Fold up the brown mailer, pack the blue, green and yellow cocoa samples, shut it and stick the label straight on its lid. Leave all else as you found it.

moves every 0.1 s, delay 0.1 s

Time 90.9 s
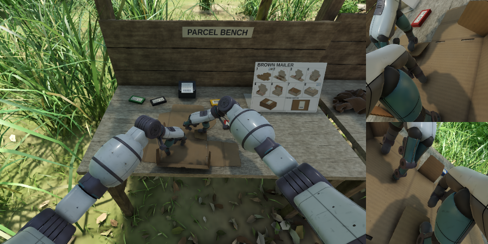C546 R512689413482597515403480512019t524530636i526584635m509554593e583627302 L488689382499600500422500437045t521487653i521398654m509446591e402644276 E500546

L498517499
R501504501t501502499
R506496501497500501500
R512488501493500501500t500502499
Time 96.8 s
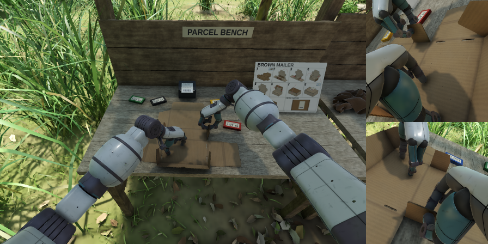C546 R532680408498599485400499506000t525547633i528566636m509555579e587614312 L488689382500600500422500437045t521487653i522398654m509446591e402644276 E500546

R499493482517500499500
R499494480518500499500
R498495479518500499500
R498498479518500499500
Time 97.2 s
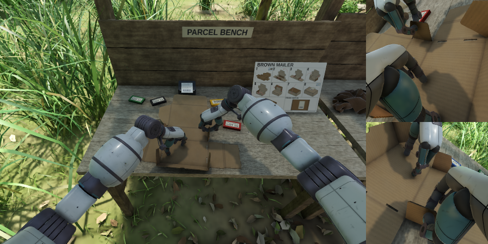C546 R531678402501600508400501507000t525547633i528565636m509555579e602622296 L488689382500600500422500438046t521488653i522398654m509446591e402644276 E500546

R497501478518500499500
R497504478518499499500
R496507478518499498500
R497511479517499498500
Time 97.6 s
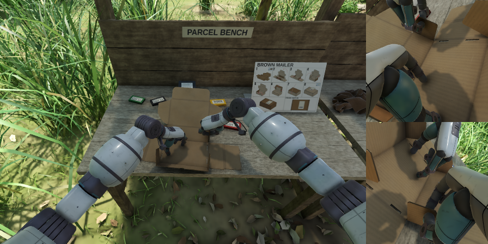C546 R531677396503594534400501507000t524547633i528565636m509555579e613627282 L488689382500600500422500438046t521488653i522397654m509446591e402644277 E500546

R497514481516500499500
R498516483515500499500
R498517487513499499500
R498516491511499498500t502513494m500501500
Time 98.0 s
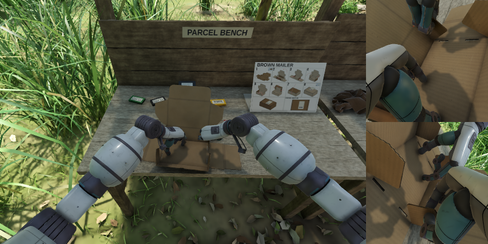C546 R530679389505584554400501508000t524547632i528565635m509555579e618631269 L488689382500600500422500438046t521487653i522396654m509446591e402644277 E500546

R499514496508499499500
R499512499504500499500
hold
hold
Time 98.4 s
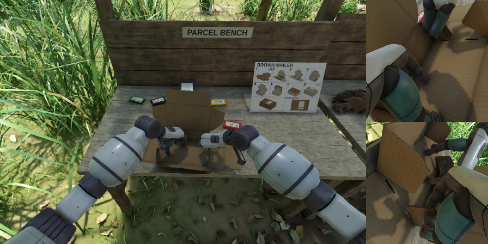C546 R530681387506578562400502507000t524547632i528565635m509556579e619633265 L488689382499600500422500438046t521487653i522396654m509446591e402644277 E500546

hold
L498499502
L497495501
L498483500
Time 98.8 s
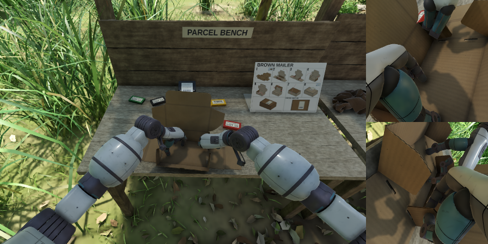C546 R530681386506579561400502507000t524547632i528565635m509556579e619633263 L488688381499600500422499438047t521488653i521395654m509446591e402643276 E500546

L499472497t501501500m500500502
L501461494
L500459492499500499500t500501500
L496457492497498494500
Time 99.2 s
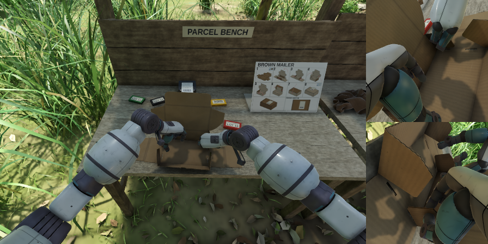C546 R530681387506579562400502507000t524547632i528565635m509556579e619633264 L488673379501600501422501437048t522489654i521395654m509446593e398641277 E500546

L492461490494495488500
L487476487491491479500
L484491486488488473500
L481502485487487469500
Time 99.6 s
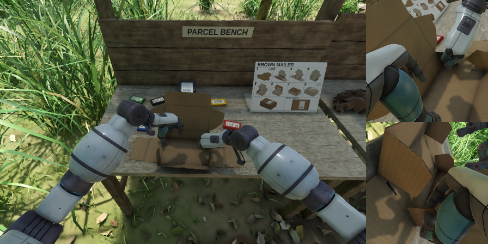C546 R530681386506579562400502507000t524547632i528565635m509556579e619633264 L485661375526596492431513429048t521489654i521395654m509446593e394643270 E500546

L482503486487486468500
L482505485487486468500e507522449
L483505484487486468500
L483506483487486468500
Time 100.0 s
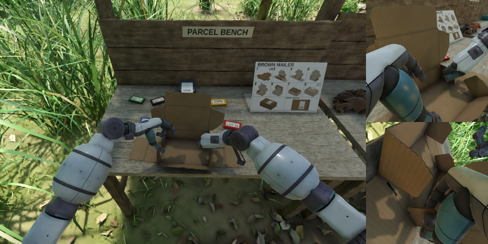C546 R530681386506579562400502507000t524547632i528565635m509556579e619633263 L480660368566574486454524414048t521489654i521395654m509446593e395651250 E500546

L484506483487486468500
L484507483487487469500
L486508483487487469500
L489514486488488473500
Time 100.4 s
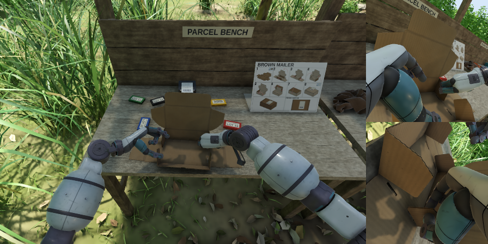C546 R530681386506579562400502507000t524547632i528565635m509556579e619633264 L475659362592538491481522404048t521489654i521395654m509446593e404658231 E500546

L492522489490490478500
L495527496495494487500
L498530501498498494500
L501525507
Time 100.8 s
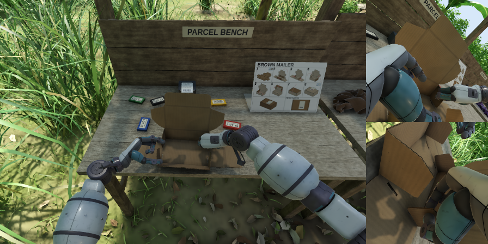C546 R530681386506579562400502507000t524547632i528565635m509556579e619633264 L472665360598518497494516402048t521489654i521395654m509446593e413661223 E500546

L502520511499500500500
L502509516
L502501519
L502497521
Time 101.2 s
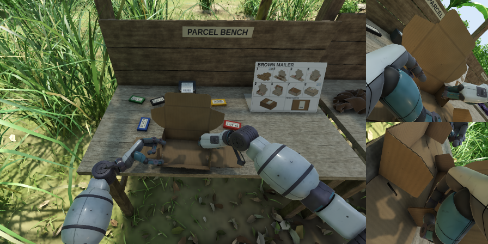C546 R530681386506579562400502507000t524547632i528565635m509556579e619633263 L473671366599517497494516401048t521489654i521395654m509446593e416662230 E500546

L502498521
L502500521
L502501521
L502503519499500500500
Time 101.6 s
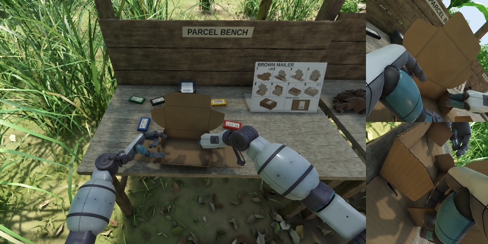C546 R530682386506579562400502507000t524547632i528565635m509556579e619633264 L474670375598517497494516401049t522490654i521395654m509446593e417661238 E500546

L502505517498500500500
L502506514497500501500t498500499
L502507512497499501500
L501506508496499500500t496500499
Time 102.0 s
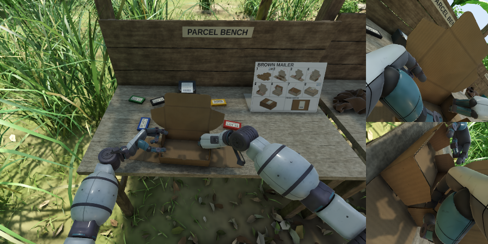C546 R530682386506579562400502507000t524547632i528565635m509556579e619633264 L475672381598518496494512401048t524489653i521395654m509446593e417660245 E500546

L501507504495500500500
L500506502495500500500t495501500
L500506502495500500500t494501500
L500506502496499500500
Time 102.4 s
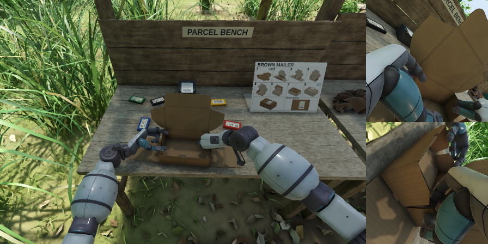C546 R530682386506579562400502507000t524547632i528565635m509556579e619633264 L475673382598517495494504400048t524489653i521395654m509446593e415659246 E500546

L501506502496500501500t493501499
L501505501
Lt492502499
Lt492502500
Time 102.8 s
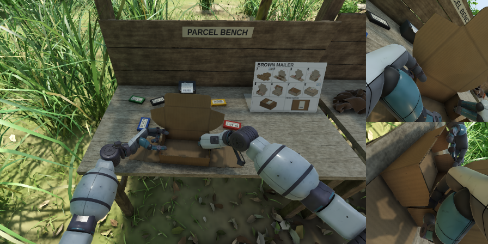C546 R530682386506579562400502507000t524547632i528565635m509556579e619633264 L475674383598518494494500400048t523489653i522396654m509446593e414658247 E500546

Li499498501
hold
L500506500t492501499
L500509500t491501499
L501510499i498499499
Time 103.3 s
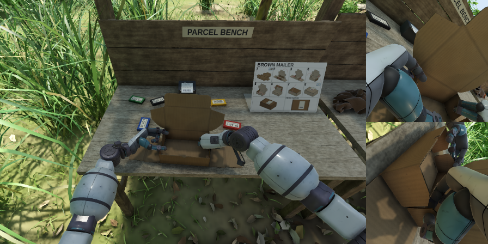C546 R530682386506579562400502507000t524547632i528565635m509556579e619633264 L475674383598518494494500400048t523489653i522395656m509446593e414658248 E500546

L501511498
L501511498
L501512499500500499500t489503499i497497499
L501512499t488503499
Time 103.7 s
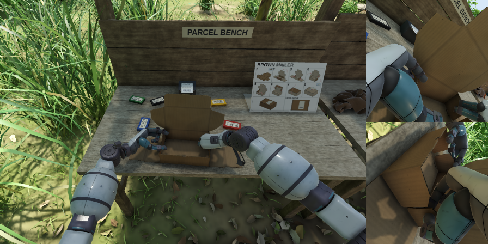C546 R530682387506579562400502507000t524547632i528565635m509556579e619633264 L475674383598519494494500400046t525488654i523397655m509446593e414658248 E500546

Lt487504498i496496499
L501513498t486504498i496495499
Lt485504498i495494499
Lt484505498
Li495494499
Lt483506498i494494499
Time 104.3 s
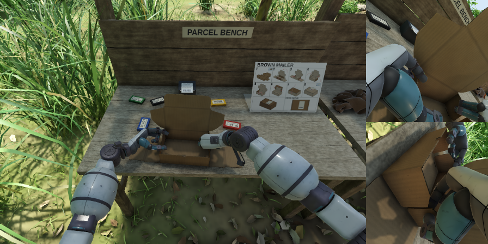C546 R530682387506579562400502507000t524547632i528565635m509556579e619633264 L475674383598519494494500400046t525487653i523397655m509446593e414658248 E500546

Lt482506497i494493498
L501513499t482507497
Lt482507497
Lt481507497i494493499
L501513498t481507497
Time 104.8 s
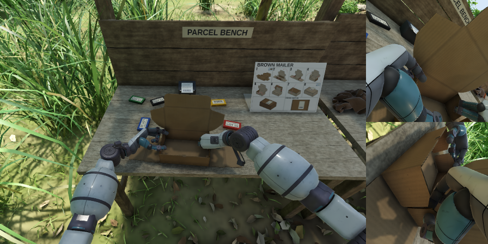C546 R530682387506579562400502507000t524547632i528565635m509556579e619633264 L475674384598519494494500400047t524488653i522396654m509446593e414658249 E500546

Li494493499
Li495493499
hold
Lt482506498
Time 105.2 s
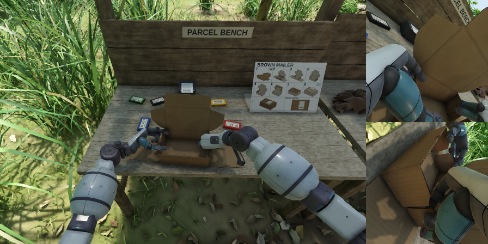C546 R530682387506579562400502507000t524547632i528565635m509556579e619633264 L475674383598519494494500400049t523490653i521394655m509446593e414658248 E500546

R500502502t502511494i502489493 Li496495499
Rt501504498i501496498 L501513499
Rt500499500i501500500 Li496496499
Ri500501500
